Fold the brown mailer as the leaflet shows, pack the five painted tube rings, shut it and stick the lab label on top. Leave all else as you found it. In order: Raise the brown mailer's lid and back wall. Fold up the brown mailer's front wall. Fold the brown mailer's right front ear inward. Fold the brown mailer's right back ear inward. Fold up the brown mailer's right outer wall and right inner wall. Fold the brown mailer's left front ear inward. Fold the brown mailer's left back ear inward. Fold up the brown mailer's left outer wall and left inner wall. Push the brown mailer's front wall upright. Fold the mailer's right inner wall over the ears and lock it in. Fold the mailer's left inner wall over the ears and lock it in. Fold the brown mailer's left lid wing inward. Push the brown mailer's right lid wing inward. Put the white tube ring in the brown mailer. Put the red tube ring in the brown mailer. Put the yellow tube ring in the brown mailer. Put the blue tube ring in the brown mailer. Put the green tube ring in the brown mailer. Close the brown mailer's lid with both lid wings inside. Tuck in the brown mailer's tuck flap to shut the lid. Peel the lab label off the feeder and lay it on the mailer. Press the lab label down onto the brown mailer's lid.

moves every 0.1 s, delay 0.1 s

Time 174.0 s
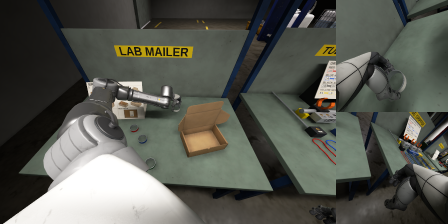C546 R636644252500600500575500566050t513518634i525584636m507584635r489584631e624574148 L514652416500600501442501419053t512492634i526422636m506423636r489430631e420573364

L494492451t501477498
L494491452499502500500t501477498
L494491451t501477498
L494491451499502501500t501477498e488494495
L494491451t501477498e490494496
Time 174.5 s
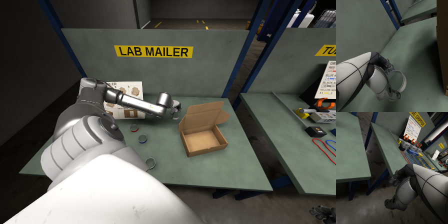C546 R636644253500600500575500566050t513518634i525584636m507584635r489584631e624574148 L511647391500600501440501420053t512492634i526422636m506423636r489430631e411571359

L494491453499502500500t501477498
L495493457t501477498
L495494465t501477498
L497497479499501501500t501477498
L499499492t501477498
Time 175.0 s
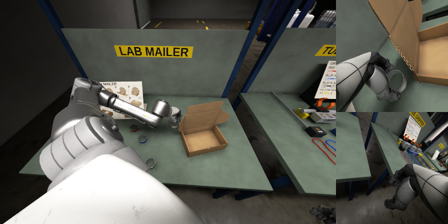C546 R636644253500600500575500566050t513518634i525584636m507584635r489584631e625574148 L509644373500600501438501421053t512492634i526422636m506423636r489430631e407570357

Lt501477498
Lt501477498
L499499499t501477498
Lt501477498 B500496506
Lt501477498 B501489517
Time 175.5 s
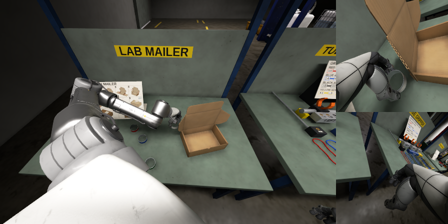C546 R636644252500600500575500566050t513518634i525584636m507584635r489584631e625574148 L509644372500600500438500422053t512492634i526422636m506423636r489430631e407570357

Lt501477498 B501481530
Lt501477498 B502473542
Lt501477498 B503466553
Lt501477498 B504460563
Lt501477498 B505456570
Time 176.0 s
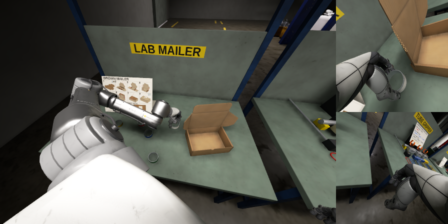C546 R636644253500600500575500566050t513518634i525584636m507584635r489584631e625574148 L509644372500600500438500422053t512492634i526422636m506423636r489430631e407570357

Lt501477498 B506453576
Lt501477498i497515497 B506451579
Lt501477498 B506449581
Lt501477498 B506450580
Lt501477498 B505452576
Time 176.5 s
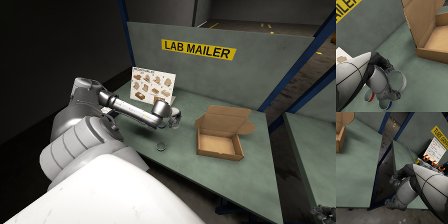C546 R636644253500600500575500566050t513518634i525584636m507584635r489584631e625574149 L509644373500600500438500422053t512492634i525422636m506423636r489430631e407570358

Lt501477498 B505456571
Lt501477498 B504460563
Lt501477498 B503466554
Lt501477498 B502473543
Lt501477498 B502481532
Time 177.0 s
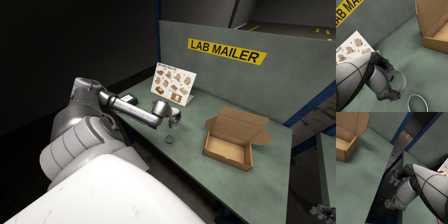C546 R636644253500600500575500566050t513518634i525584636m507584635r489584631e624574149 L509644373500600500438500422053t512492634i525422636m506423636r489430631e406570358

Lt501477498 B501489519
Lt501477498
Lt501477498
Lt501477498
Lt501477498
